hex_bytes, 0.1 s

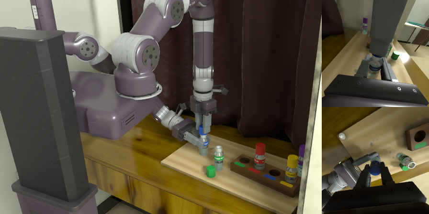R 117 643 1181, -2 100 0, 57 1 -82, 29. L 120 703 1178, 71 26 -65, -67 0 -74, 33. Base. Camera 770, -3 42 91, 100 6 0

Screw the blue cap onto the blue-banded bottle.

800800800800800800BD3800800800800800800ACA800800800
